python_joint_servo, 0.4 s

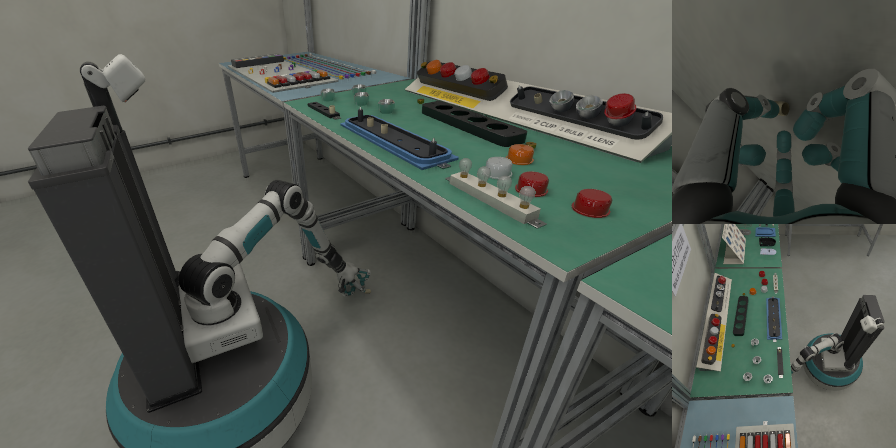R joints -33 68 88 -90 26 28, 648 250 38, 54 -18 -82, 6 98 -18, 31, tips 0 -22 143, 26 -8 109, 16 22 108, -13 18 146, -26 -8 108. Torso joints 41. Base. Camera 109 -882 1167, 31 79 -53, 92 -39 -6
arm.servo_j([-0.578, 1.195, 1.536, -1.571, 0.461, 0.489])
arm.gripper.move(0.031)
arm.move_thumb(0.000, -0.022, 0.143)
arm.move_index(0.026, -0.008, 0.109)
arm.move_middle(0.016, 0.022, 0.108)
arm.move_ring(-0.013, 0.018, 0.146)
arm.move_little(-0.026, -0.008, 0.108)
torso.move(0.041)
base.move(0.000, 0.000, 0.000)

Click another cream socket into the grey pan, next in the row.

arm.servo_j([-0.559, 1.241, 1.475, -1.534, 0.446, 0.434])
arm.gripper.move(0.032)
arm.move_thumb(0.000, -0.022, 0.144)
arm.move_middle(0.016, 0.021, 0.108)
arm.move_ring(-0.013, 0.017, 0.146)
